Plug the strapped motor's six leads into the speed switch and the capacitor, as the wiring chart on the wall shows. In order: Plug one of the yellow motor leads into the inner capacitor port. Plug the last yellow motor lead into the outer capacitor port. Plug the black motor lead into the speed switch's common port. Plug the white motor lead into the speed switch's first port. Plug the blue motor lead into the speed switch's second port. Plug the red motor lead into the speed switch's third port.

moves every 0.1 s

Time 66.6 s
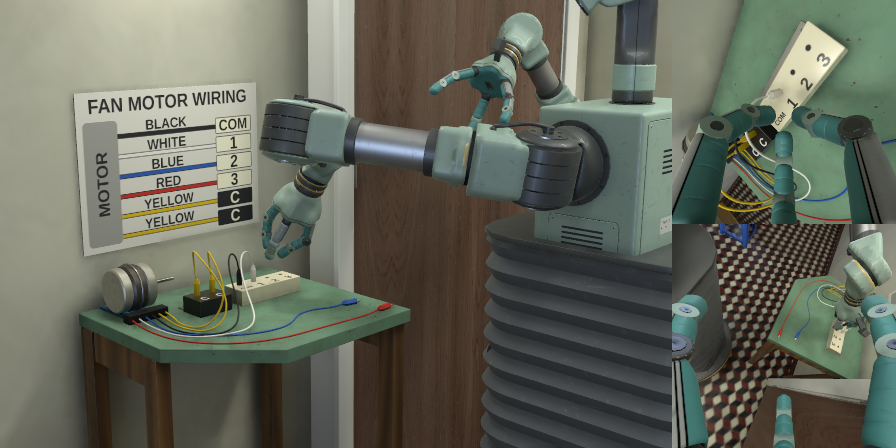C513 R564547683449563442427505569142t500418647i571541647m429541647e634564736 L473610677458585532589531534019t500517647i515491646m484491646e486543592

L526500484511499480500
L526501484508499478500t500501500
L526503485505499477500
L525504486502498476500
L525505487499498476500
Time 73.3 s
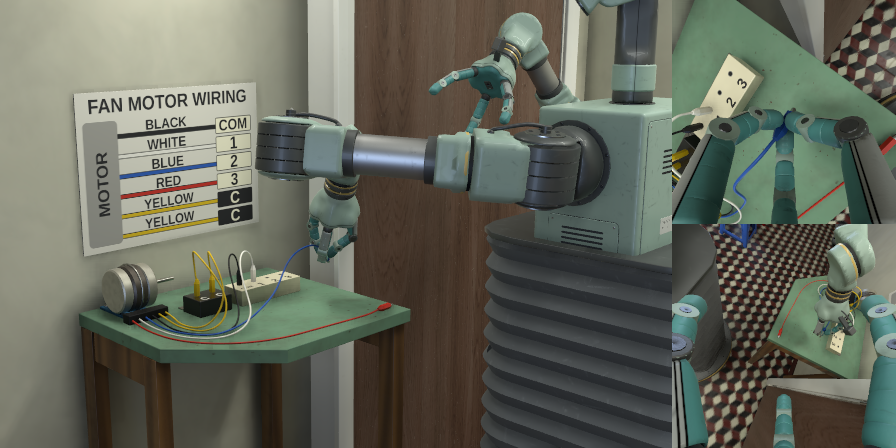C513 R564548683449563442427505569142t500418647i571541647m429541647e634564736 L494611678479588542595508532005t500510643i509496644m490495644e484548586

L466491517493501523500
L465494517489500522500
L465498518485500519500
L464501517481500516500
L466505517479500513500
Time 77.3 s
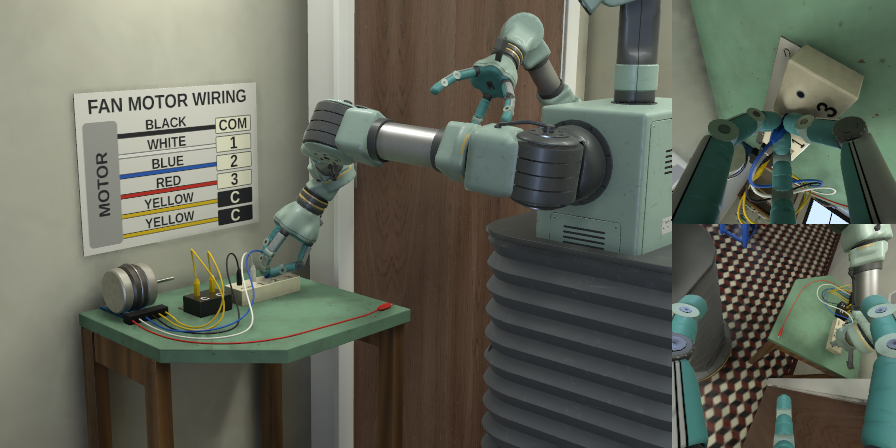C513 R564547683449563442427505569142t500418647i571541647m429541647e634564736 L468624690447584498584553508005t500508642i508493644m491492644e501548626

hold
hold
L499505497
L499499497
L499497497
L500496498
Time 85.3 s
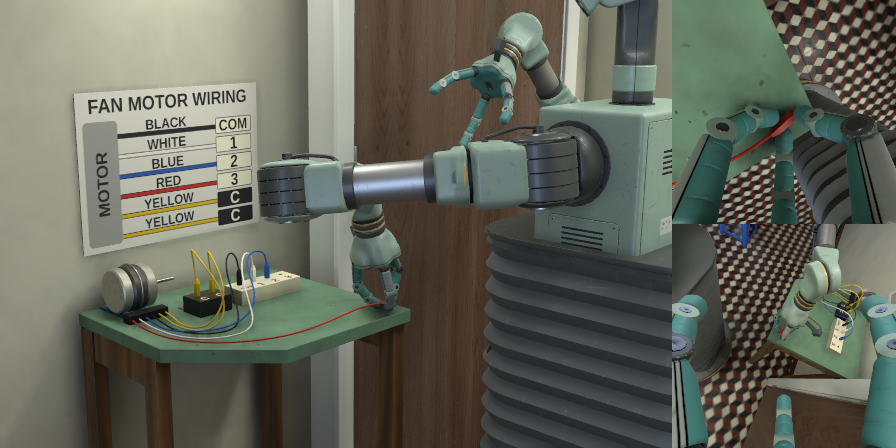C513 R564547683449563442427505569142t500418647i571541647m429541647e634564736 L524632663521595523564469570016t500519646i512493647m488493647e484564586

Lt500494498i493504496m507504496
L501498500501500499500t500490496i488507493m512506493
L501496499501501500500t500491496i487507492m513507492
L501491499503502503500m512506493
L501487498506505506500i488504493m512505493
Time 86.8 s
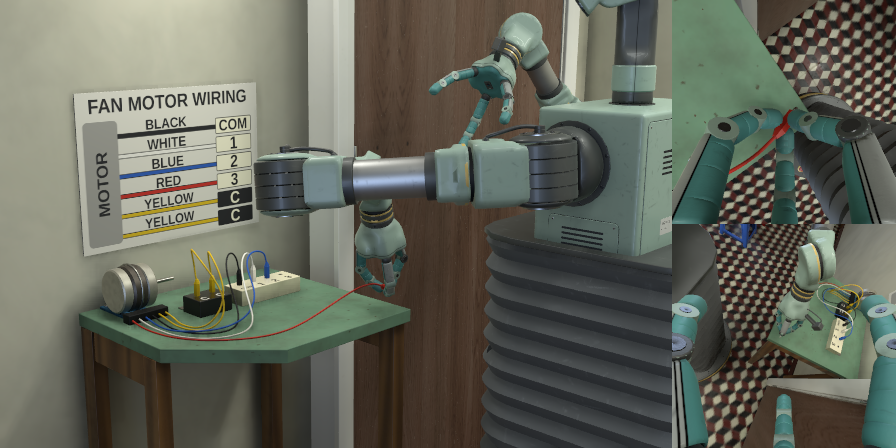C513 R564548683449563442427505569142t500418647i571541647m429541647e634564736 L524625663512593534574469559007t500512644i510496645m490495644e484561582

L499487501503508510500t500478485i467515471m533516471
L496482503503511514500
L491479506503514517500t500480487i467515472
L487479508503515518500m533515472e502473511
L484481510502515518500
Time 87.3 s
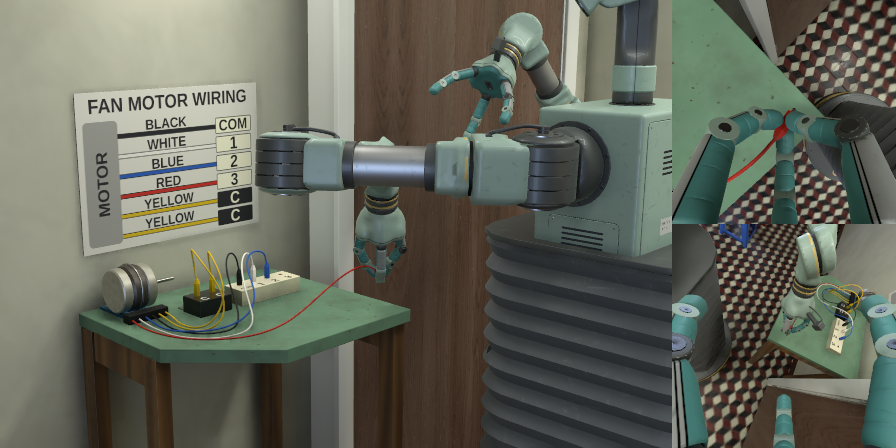C513 R564548683449563442427505569142t500418647i571541647m429541647e634564736 L521618666499593537588484544005t500510643i509496644m490495644e484554585

L482483512502515518500
L480485513501516518500
L479487514501516518500
L478489514500516518500
L477490514500516518500i467514471m533515471
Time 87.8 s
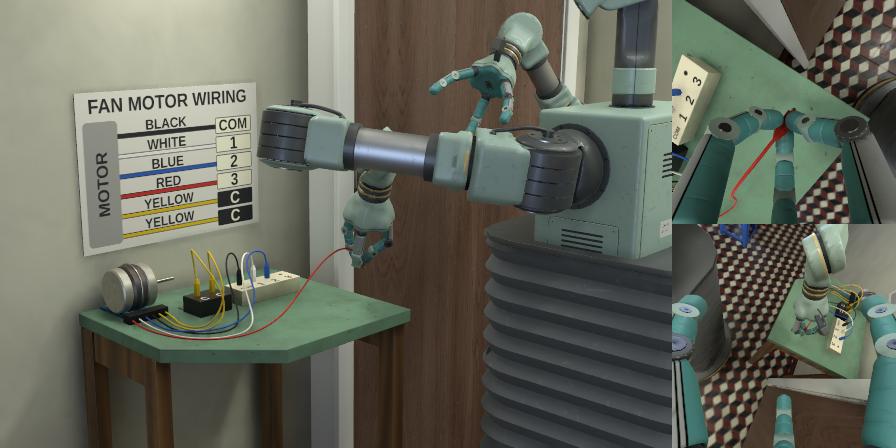C513 R564547683449563442427505569142t500418647i571541647m429541647e634564736 L511613672484590541597507523005t500510643i509496644m491495644e485545589

L478491514499517517500
L477492514498517517500
L477493514497517517500
L476494515497517516500
L477495515496518516500t500482488i466514471m534514471
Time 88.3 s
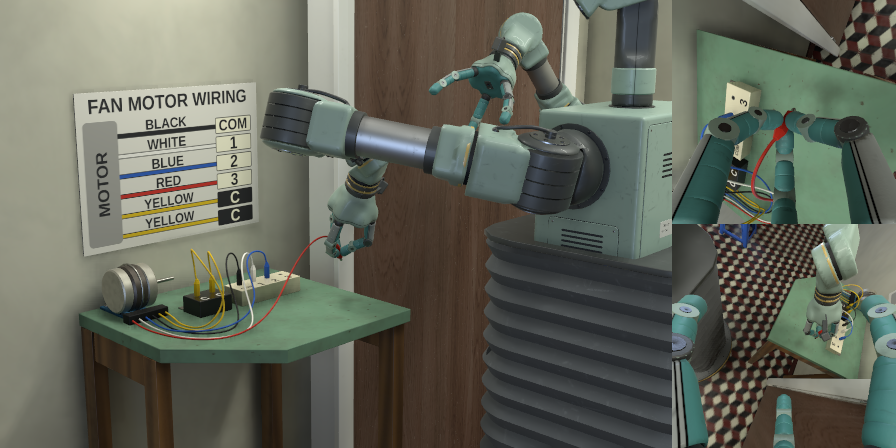C513 R564548683449563442427505569142t500418647i571541647m429541647e634564736 L501610678473586543595531498005t500510643i509495644m490495644e487539592

L476496514496518515500
L476497514495518515500
L476498514495519514500
L476499514494519513500
L476499514494520512500
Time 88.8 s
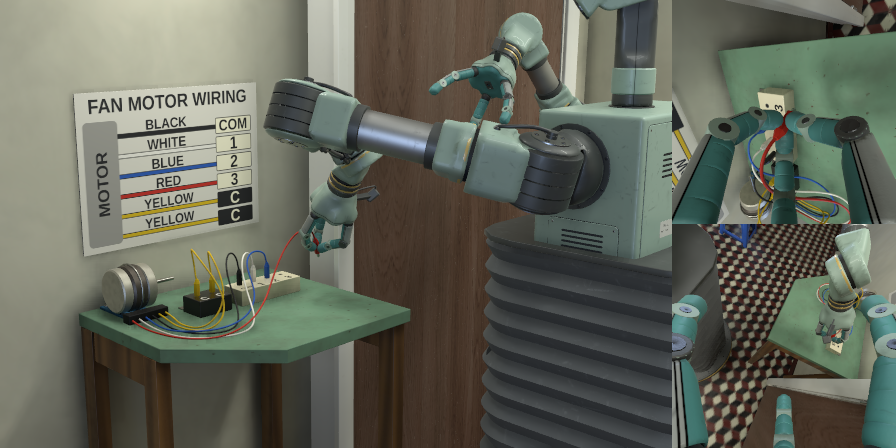C513 R564548683449563442427505569142t500418647i571541647m429541647e634564736 L491610685468583545583548470005t500510643i509495644m491495644e488537595

L476500514494520511500t500482489m535515470
L476501515494520511500
L475503514493520510500
L475505514493521509500
L477507512493522508500
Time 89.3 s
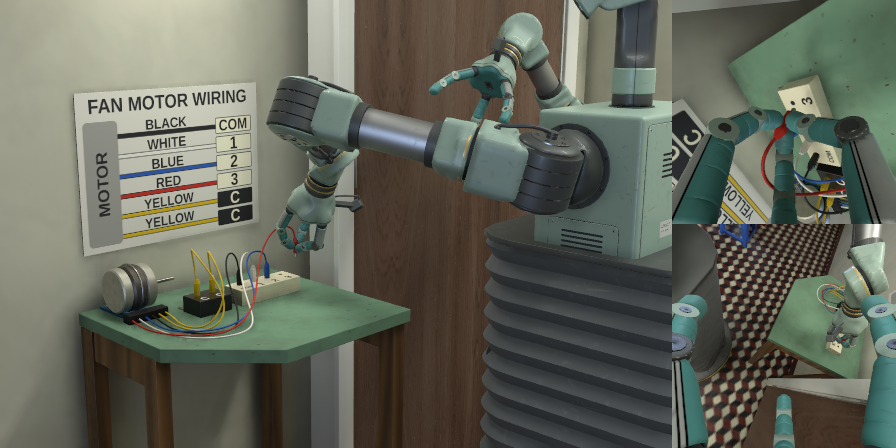C513 R564547683449563442427505569142t500418647i571541647m429541647e634564736 L480611691470583546562554444005t500510643i509495644m491495644e489536598

L479508511493522507500t500479486i468518472m532518472
L483509509494521506500
L486509506494520504500
L490508504495517503500
L494506502496513502500
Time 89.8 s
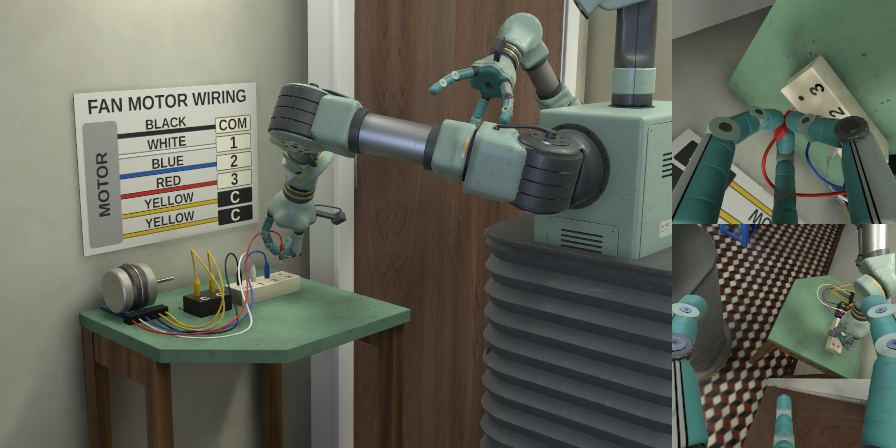C513 R564548683449563442427505569142t500418647i571541647m429541647e634564736 L474615695477586547540552424005t500511643i509496644m490496644e489539601

L497504501498509501500
hold
hold
hold
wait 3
L502499498
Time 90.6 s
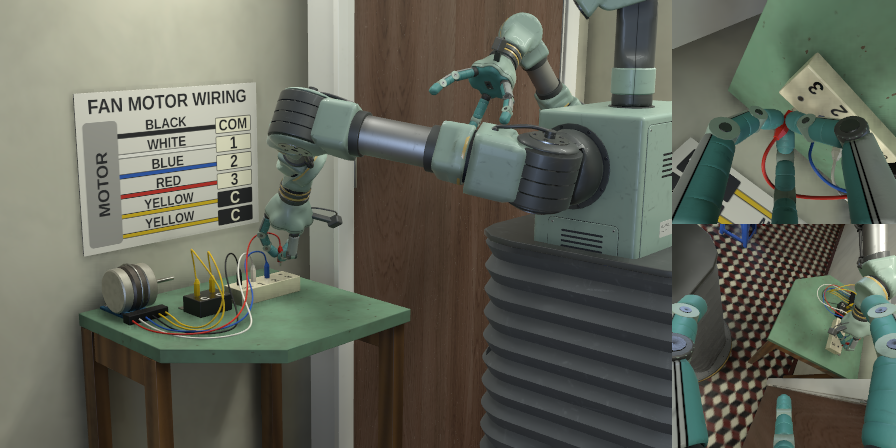C513 R564548683449563442427505569142t500418647i571541647m429541647e634564736 L473616695480586547535551421005t500511643i509496644m490496644e489540601

hold
hold
hold
L500503499499500499500
L499506500498500498500
L500509500
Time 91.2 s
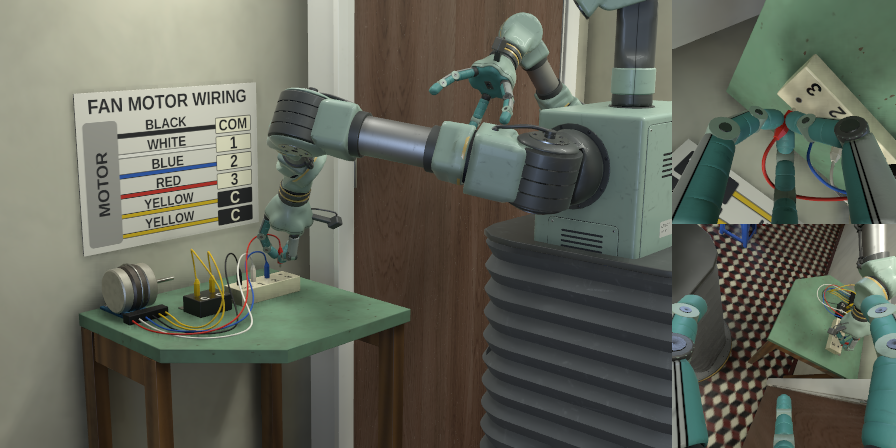C513 R564547683449563442427505569142t500418647i571541647m429541647e634564736 L473618695480587546535550421005t500511643i509496644m490496644e489541602

L500508500
L501506499
L501505498
L501505498
L501507498
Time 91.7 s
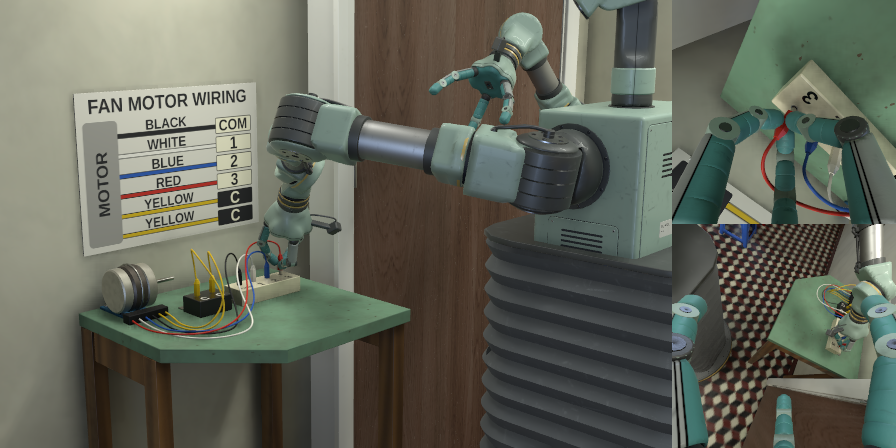C513 R564547683449563442427505569142t500418647i571541647m429541647e634564736 L473621695481587545536549421005t500510643i509497644m490496644e489543603

L500508499
L500510499
L500513499
L500516498
L500515498
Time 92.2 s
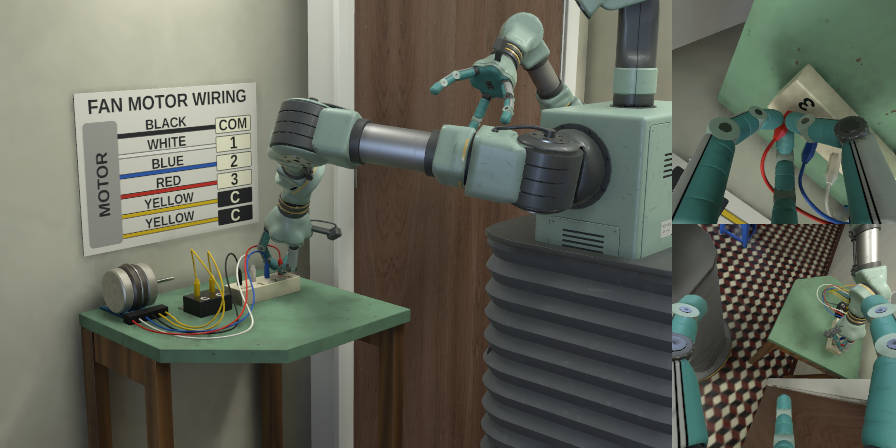C513 R564547683449563442427505569142t500418647i571541647m429541647e634564736 L473623695481587546536550421004t500510642i509496644m491496644e489545603

L500512498
hold
hold
L500505499
L500499499
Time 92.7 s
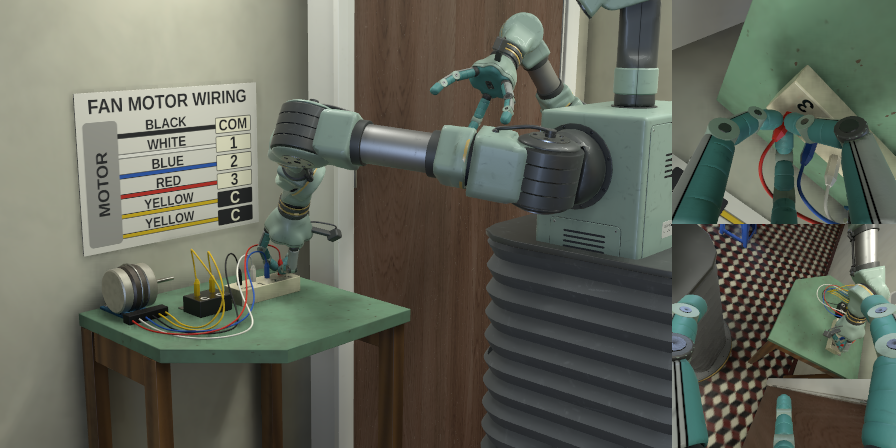C513 R564547683449563442427505569142t500418647i571541647m429541647e634564736 L473624695481587546535550421004t500509642i509495644m491495644e489545603

L500497499
L500496499
hold
hold
Li468517472
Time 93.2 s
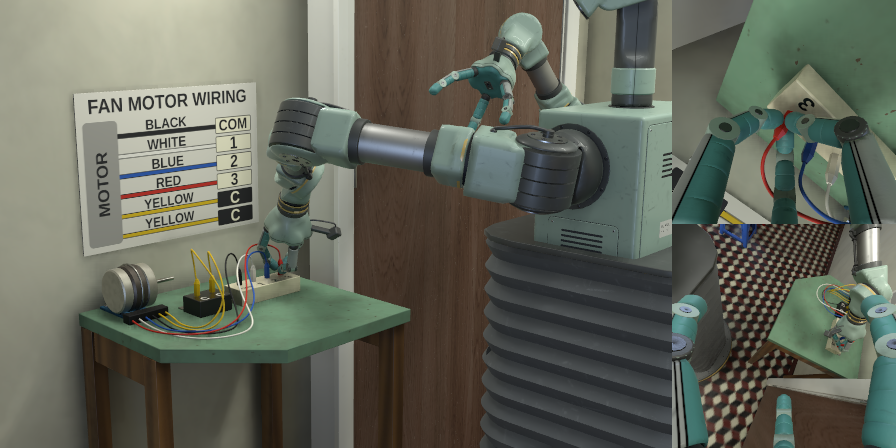C513 R564548683449563442427505569142t500418647i571541647m429541647e634564736 L473623695481587545536549420004t500510642i510496644m491496644e489545603

Lt500486492i475512482m524513482
Lt500498499i492503495m508503495
L500495499t500507504i505495502m495496502
L501490498t500508504i507494502m493494502
L501484499t500508503i506494502m493494502
L502477498i504497501m494495502
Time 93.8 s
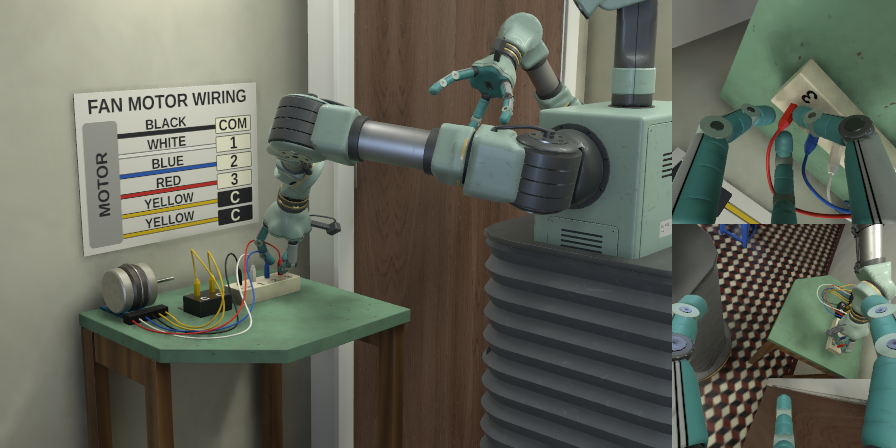C513 R564547683449563442427505569142t500418647i571541647m429541647e634564736 L473620695481587545536549421022t500519647i516491647m484491646e489543602

L502469498t500504500i504498500m495497501
L503459495500499501500t500511500i510495500m489494500
L505452493500499503500t500518500i516491500m480489499
L508448485499498504500t500524500i521488500m472484497
L512448478499497505500t500525500i523486500m466480496
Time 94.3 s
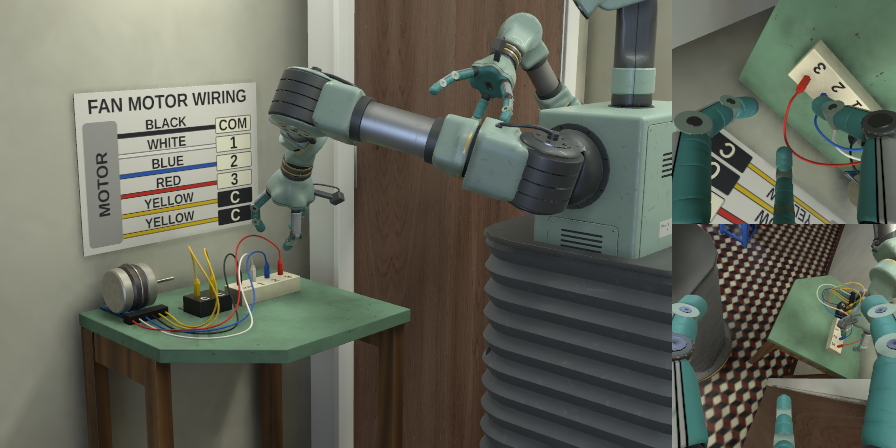C513 R564548683449563442427505569142t500418647i571541647m429541647e634564736 L474603692478587545535550421069t500542647i534480647m461477646e490533599

L516453468498496506500t500526499i524486499m475485498
L519460461498496506500t500525500i525486500m481489501
L521469458498496506500t500527500i525486500m484491502
L520476458498497506500t500520500i518489500m488493502
L518483463499497506500t500511499i510494499
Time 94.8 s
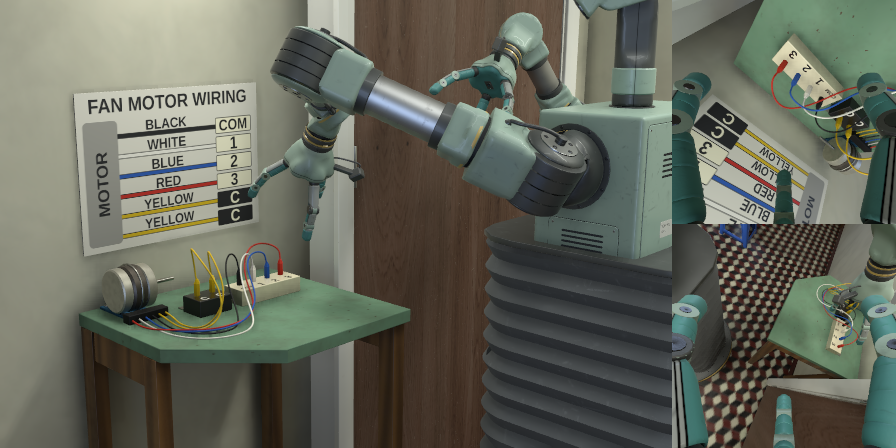C513 R564547683449563442427505569142t500418647i571541647m429541647e634564736 L482588677468585542535552422142t500581647i570460647m429459646e492518586

L515487469499497505500m498499500
L512491477499497504500
L509494484
L505496491
hold
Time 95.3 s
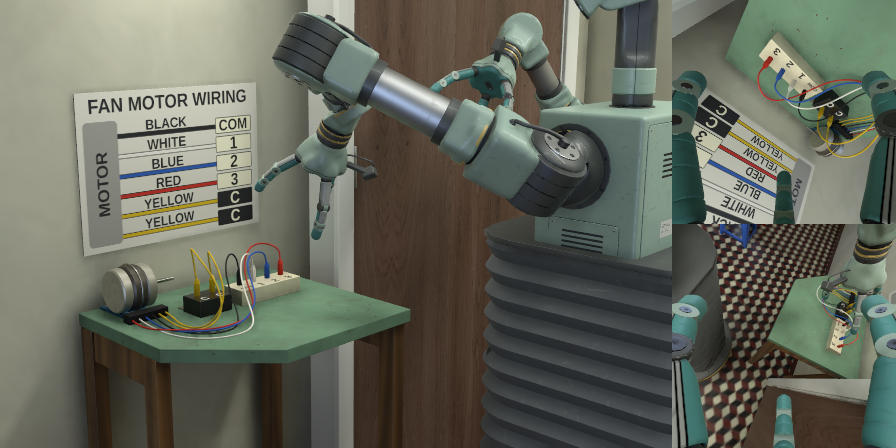C513 R564548683449563442427505569142t500418647i571541647m429541647e634564736 L485585669463584540535552422142t500582646i571459647m429459647e493513580

hold
hold
hold
hold
hold
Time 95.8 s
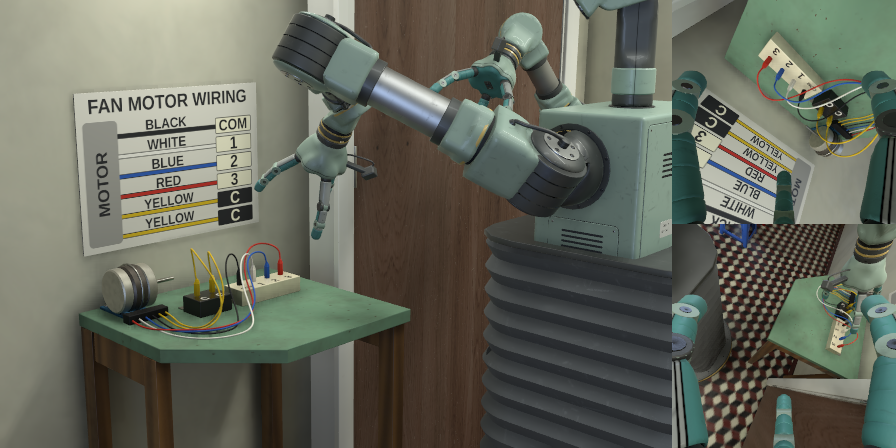C513 R564547683449563442427505569142t500418647i571541647m429541647e634564736 L485585669463584540535552422142t500582646i571459647m429459646e493513579

hold
hold
hold
hold
hold
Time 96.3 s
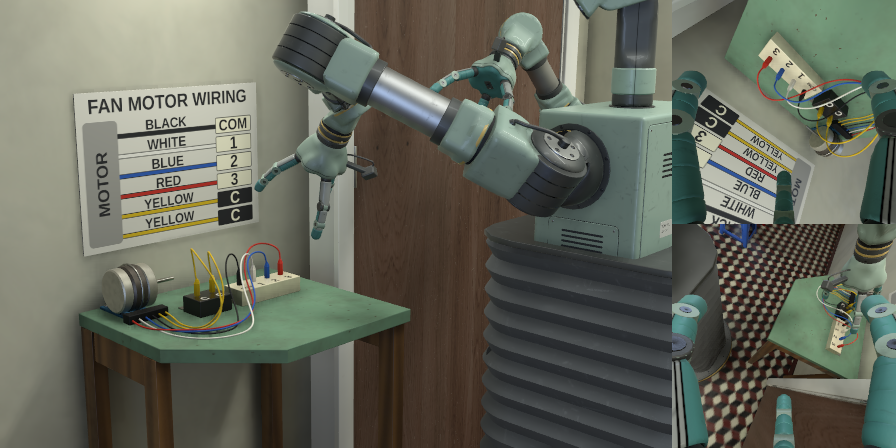C513 R564547683449563442427505569142t500418647i571541647m429541647e634564736 L485585669463584540535552422142t500582646i571459647m429459646e493513580

done
